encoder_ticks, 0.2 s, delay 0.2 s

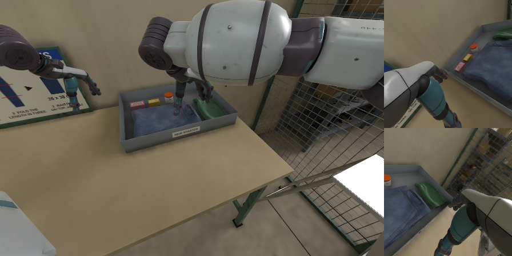R joints 133 -3 -92 95 67 -103 114, 653 270 1020, 2 1 -100, 94 -34 1, 119, tips 22 -14 152, 30 129 154, 6 130 155. L joints 94 116 -64 119 77 -53 40, 492 681 1005, 1 0 -100, -90 -43 -1, 119, tips 21 14 152, 30 -129 154, 5 -130 155. Torso joints 363. Base. Head 29 41. Camera 231 40 1320, 66 36 -66, 48 -88 0
3565,2018,1006,3128,2805,874,3345,119,22,-14,152,30,129,154,6,130,155,3115,3364,1319,3402,2929,1442,2498,119,21,14,152,30,-129,154,5,-130,155,363,0,0,2048,2373,2518

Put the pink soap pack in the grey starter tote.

done
